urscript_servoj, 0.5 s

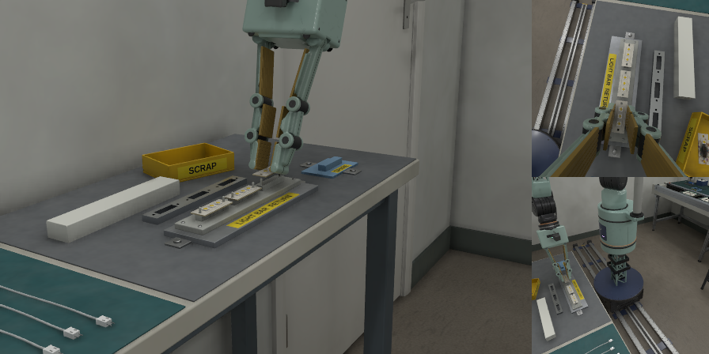R joints -28 42 133 106 18 14, 517 379 860, 0 35 -94, 100 -2 0, 21. Torso joints 160. Camera 41 1155 1107, 51 -81 -29, -85 -53 -2
servoj([-0.4943, 0.7295, 2.3254, 1.8445, 0.3206, 0.2513])
rq_move(224)
set_torso([0.160])

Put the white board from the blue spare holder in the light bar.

servoj([-0.4937, 0.7478, 2.3267, 1.8999, 0.3262, 0.1923])
rq_move(229)
